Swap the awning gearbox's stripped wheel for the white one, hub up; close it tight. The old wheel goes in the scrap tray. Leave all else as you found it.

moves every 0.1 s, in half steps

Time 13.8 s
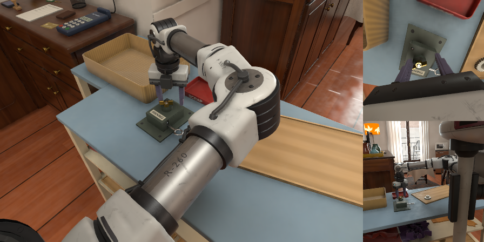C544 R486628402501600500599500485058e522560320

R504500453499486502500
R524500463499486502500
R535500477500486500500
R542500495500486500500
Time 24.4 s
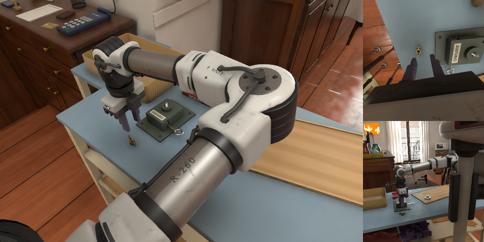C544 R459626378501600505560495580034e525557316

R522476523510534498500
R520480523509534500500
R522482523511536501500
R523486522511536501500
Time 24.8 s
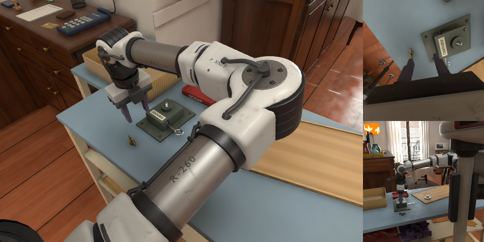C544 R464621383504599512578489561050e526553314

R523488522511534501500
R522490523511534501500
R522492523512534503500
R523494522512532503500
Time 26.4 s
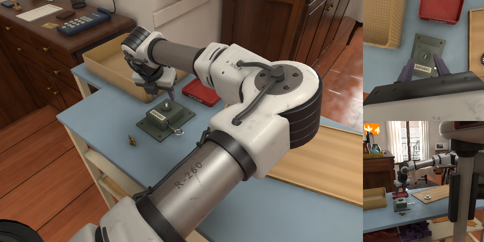C544 R482620401514592537595498469050e529553310

R506514505505510503500
hold
hold
R500500500
hold
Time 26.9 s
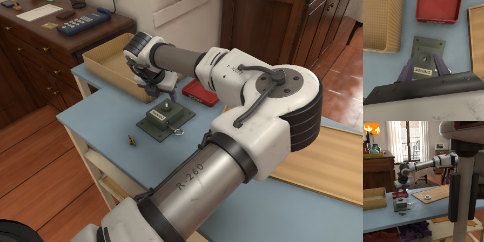C544 R483622402515591539594500465050e530554310

hold
hold
R500518500
R500536500
R499544502
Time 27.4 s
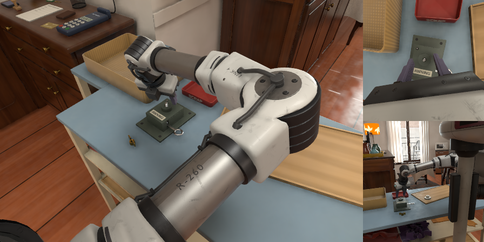C544 R483626402515591539594500465050e530556311

R499536502
R500522500
R500510500
hold
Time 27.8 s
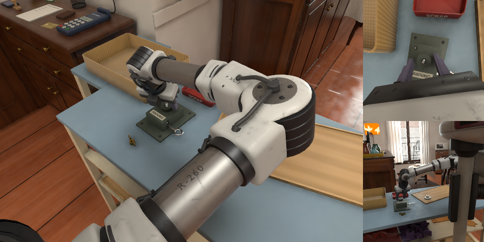C544 R483631402515591539594500465050e530558311

hold
R502500501500500500460
R500500500500500500460
R500500500500500500460
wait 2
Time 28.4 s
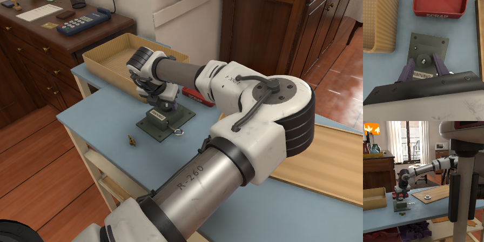C544 R483631402515591539594500465040e530559311

R500500500500500500460
hold
hold
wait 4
R501482498
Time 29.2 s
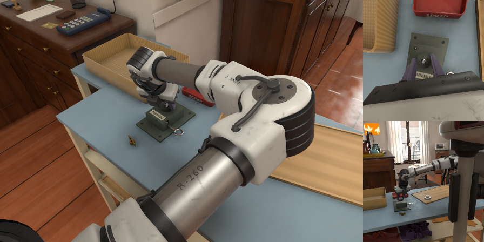C544 R483631402515591539594500465035e530559311

R501462498
R500448500
R493446501
R466450502499494502500
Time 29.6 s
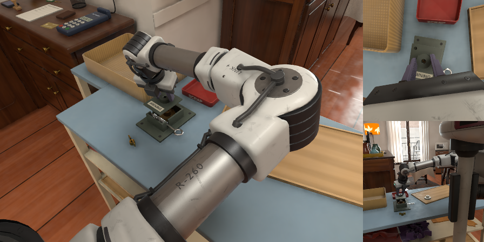C544 R482621402514591539594500465034e529554310

R435458503499488502500
R407476506500482500500
R392496505498478499500
R387514505500478500500
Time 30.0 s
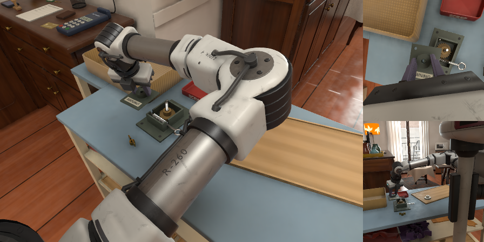C544 R462617403509592539598500479034e523552317

R390526504500480500500
R402544503502480501500
R417560503502484501500
R446566503500490500500
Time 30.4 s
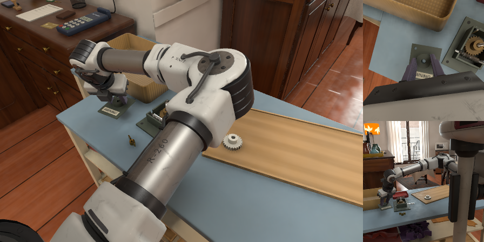C544 R442628404504591541600500491034e513557327

R471562502500494500500
R489554499
R496546498
R501536498
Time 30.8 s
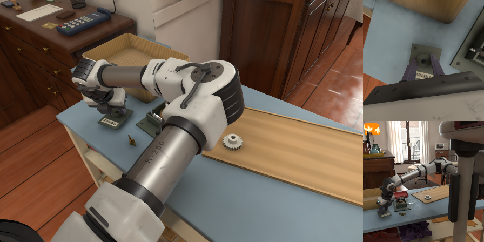C544 R440639404503591541600500493034e510563330

R500528500
R502518501
R502510501500500500516
hold
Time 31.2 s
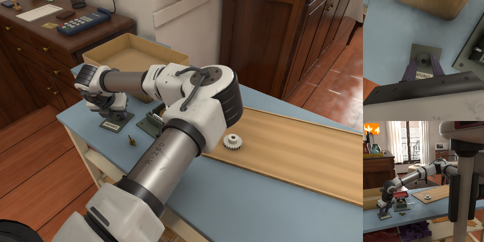C544 R440642404503591541600500493035e510566331

hold
hold
hold
hold
R500480500
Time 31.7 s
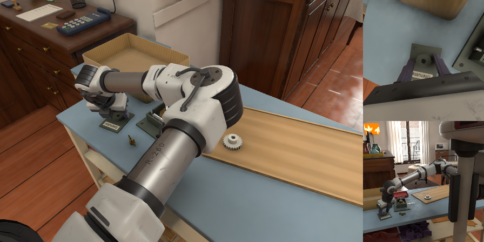C544 R440642404503591541600500493050e510566331

R503458499
R512436499
R527426499500502500500
R552426497
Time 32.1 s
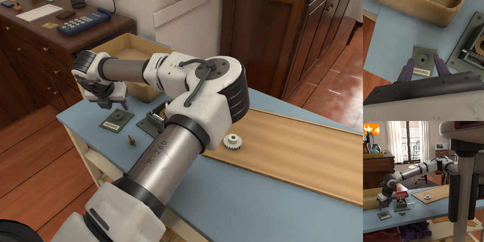C544 R443630404503591541600500492050e512559328

R577436496503504499488
R592454496503506499500
R599470495502506501500
R603484497502506501500
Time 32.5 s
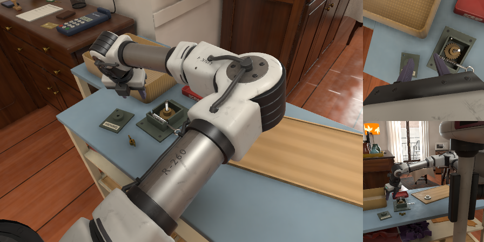C544 R461620403505590542599500489050e523554317

R601496496503506499500
R586506496
R570514497501504498500
R545520499
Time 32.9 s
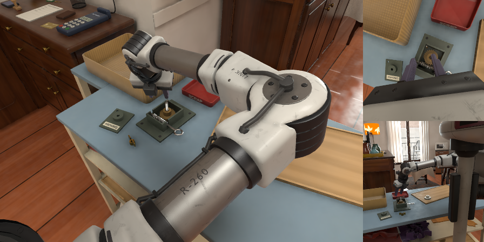C544 R479620402506590543599500486038e532555308

R524520500
R509514500
hold
hold
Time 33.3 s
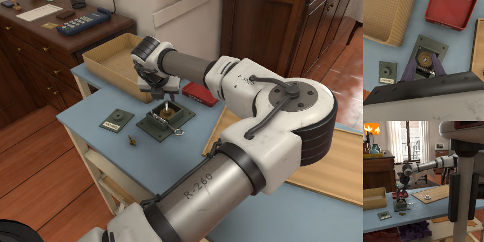C544 R483623402507590543599500485038e533557306

hold
hold
R500518500
R500536500
R500546500
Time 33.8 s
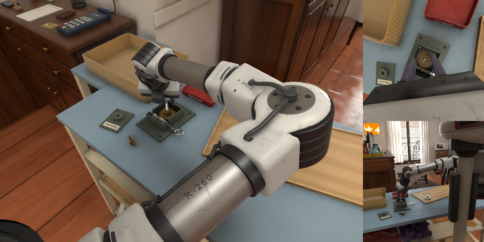C544 R483628402507590543599500485038e533558307

R500544500
R500540500
R500536500502500501500
R500522500
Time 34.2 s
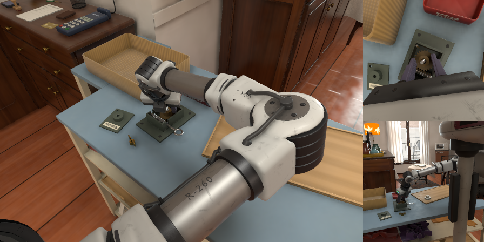C544 R483636402507590544599500485038e533563308

R501510498
hold
R500502500
R500500500500500500462
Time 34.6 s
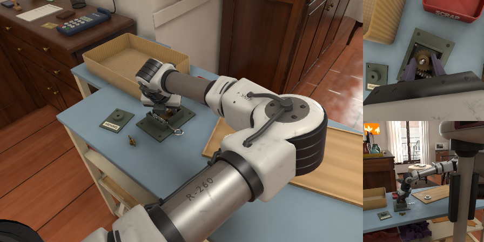C544 R483637402507590544599500485038e534564308

R500500500
hold
hold
hold
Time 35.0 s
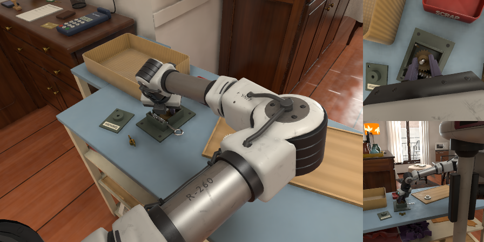C544 R483637402507590544599500485027e534564308

hold
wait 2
R500482500
R500460500
R500446500
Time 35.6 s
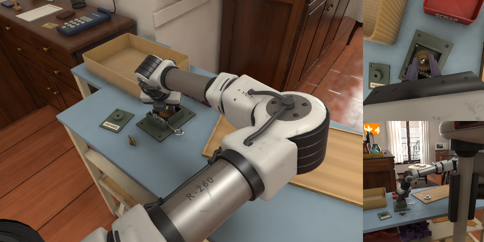C544 R483633402507590544599500485026e534562307

R500442500
R500442500
R503442503
R522448523500504500500
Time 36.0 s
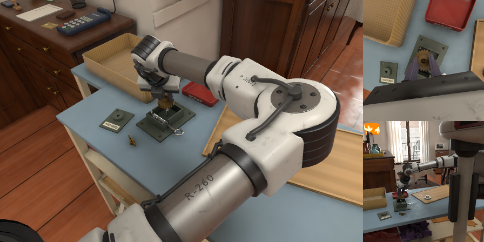C544 R483621402507590544599500485026e533556306

R545460545500506500500
R564476562500508500500
R575490572500510500500
R577506577500510500500
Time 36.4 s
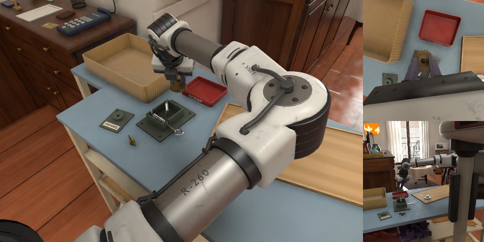C544 R495615414509590543598500479026e531556309

R577518577500510500500
R573530571503510499500
R567540564503508499500
R554550551501506498500
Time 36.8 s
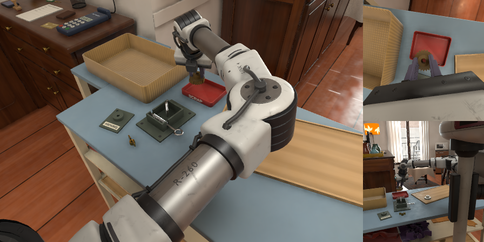C544 R510620429511590542596500473026e526563317

R536554536501506498500
R519546520
R507534508
R501518503
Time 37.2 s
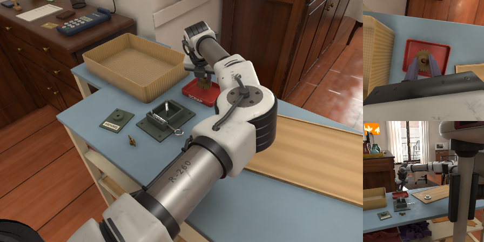C544 R516630434513590542596500471026e522569321

hold
hold
hold
R500518500
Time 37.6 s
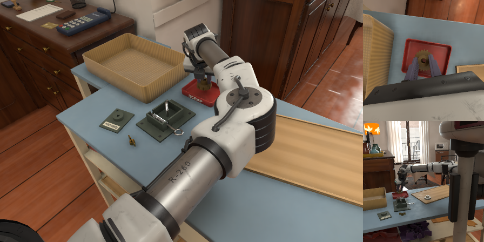C544 R515631434513590542596500471026e522569321

R500534500
R500540500
R500534500
R500522500
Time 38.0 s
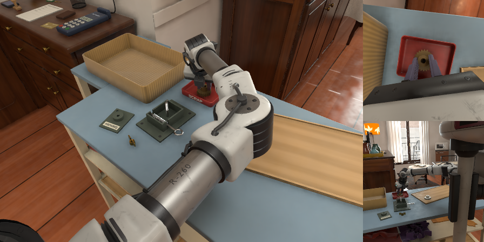C544 R515638434513590542596500471026e522573322

R500510500500500500518
hold
hold
hold
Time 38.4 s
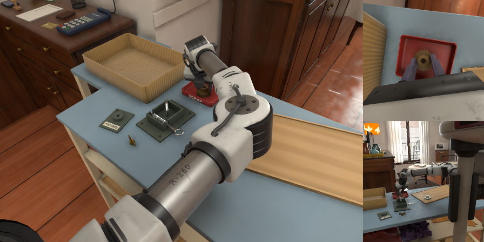C544 R515639434513590542596500471043e522574322

R500502500
hold
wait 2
R500472500
R501446494
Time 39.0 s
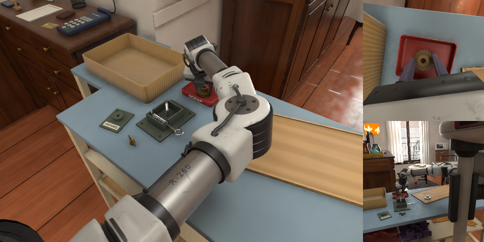C544 R515638434513590542596500471044e522573322

R510436469500504500500
R519448440499508502500
R526462415497510501500
R529476399497512501500
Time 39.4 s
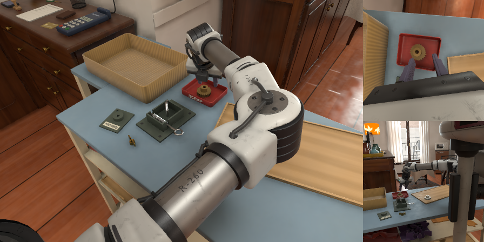C544 R519626423515590541594500466044e530565312

R532486393497512501500
R532492392497514503504
R533498390497514503500
R533502390497514503500
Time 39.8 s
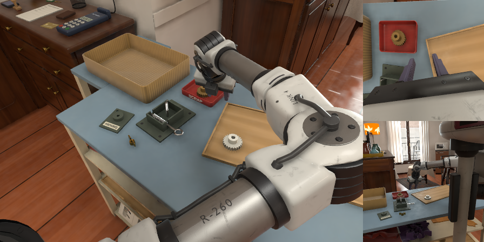C544 R525624401518591538590500457044e541559293

R532506392497514501500
R531510395496512500500
R527514409497510501500
R522518424497510501500
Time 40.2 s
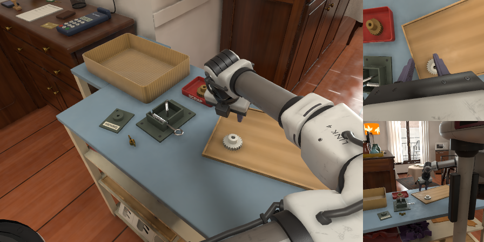C544 R532625379521591536586500449048e547556274

R515522448
R509520471497504501500
R503514488
hold
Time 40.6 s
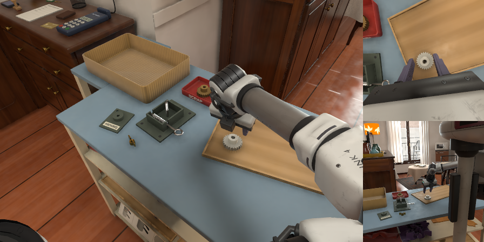C544 R534629372521592534584500446048e548557268

hold
hold
hold
R495516496e500500500
R490534493
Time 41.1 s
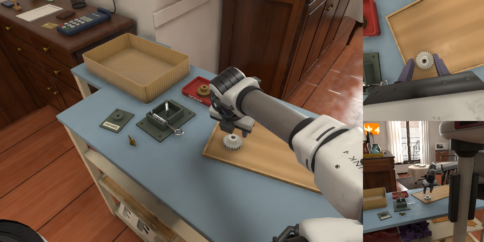C544 R533632371521592534584500446048e548557268

R492542494
R496540498
R500528500
R500512500
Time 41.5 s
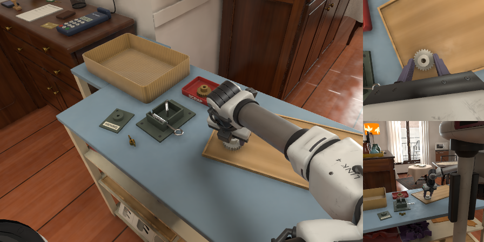C544 R533639371521592534584500446048e549560269

hold
R500500500
R500500500500498500460
R500500500500498500460
R500500500500500500460
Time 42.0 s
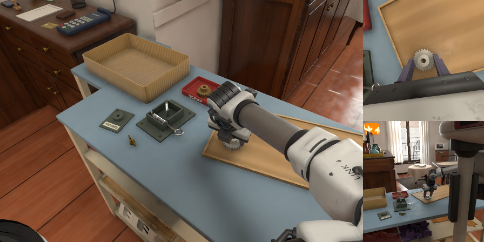C544 R533639371521592534585500447045e549561269

hold
R500500500500500500463
hold
hold
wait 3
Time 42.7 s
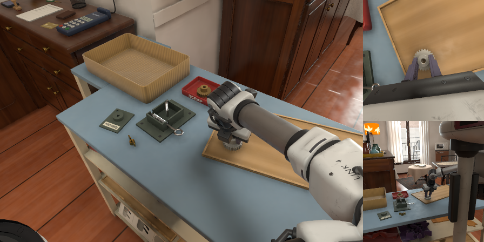C544 R533639371521592534585500447027e549561269

R500482500
R497460501
R487436509500498500500
R472426518500494500500
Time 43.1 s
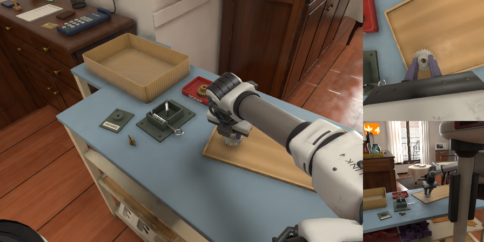C544 R532631371521592534585500447027e548557269

R447430533500486500500
R426442545500482500500
R413456555500480500500
R410468557500478500500
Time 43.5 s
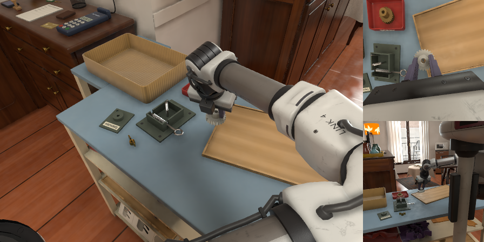C544 R517618380517592536591500458027e545551278

R407480558499478502500
R407488558499478502500
R407496558500478500500
R410502556503478499500
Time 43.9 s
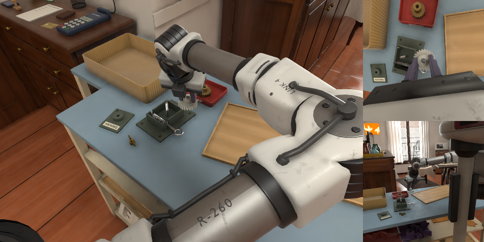C544 R498616393511592537596500473027e538551295

R420508549503482499500
R436514539502486501500
R457518526502490501500
R478520514500494500500
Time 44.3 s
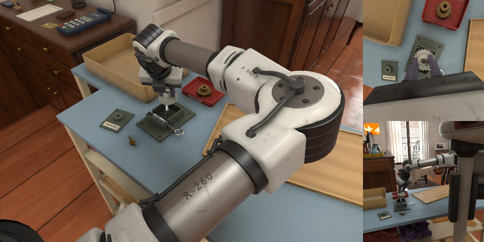C544 R484618401507592539599500484027e533554306

R490512507
hold
hold
hold
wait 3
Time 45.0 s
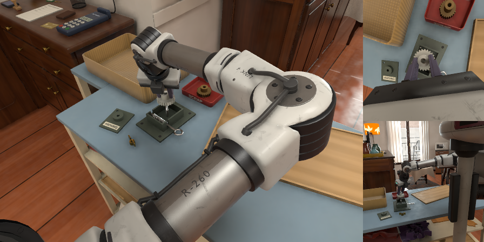C544 R483620402506592539599500485027e532555307

R500506500
R500512500
R498514499
R500516500
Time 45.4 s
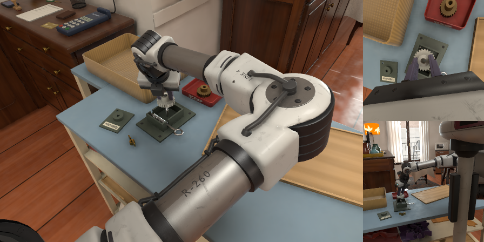C544 R483622402506592539599500485027e532555307

R500522500
R500530500
R500532500
R500534500
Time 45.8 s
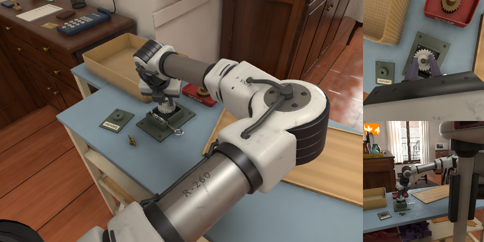C544 R483628402506592539599500485027e532558308

R500534500
R500534500
R500530500
R500526500
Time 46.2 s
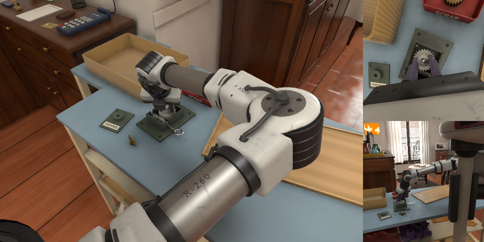C544 R483635402506592539599500485027e532562309

R500518500
R500510500
R500504500
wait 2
R501500498500500500515
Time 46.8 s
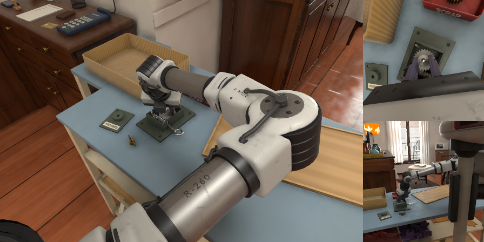C544 R483637402506592539599500485027e532563309

R501500498500500500511
hold
hold
hold
hold
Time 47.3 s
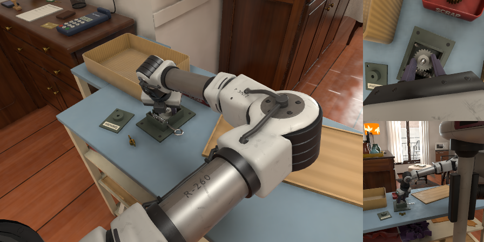C544 R483637402506592539599500485038e532563309

R500488500
R500466500
R500448500
R499438502
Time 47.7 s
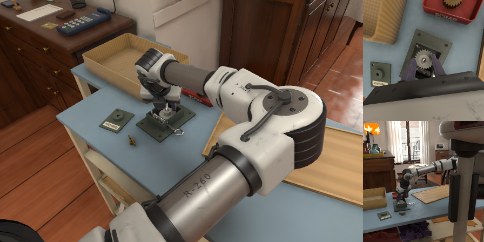C544 R483631402506592539599500485038e532560308

R484440501500498500500
R457448502
R428466502500496500500
R410482505500494500500
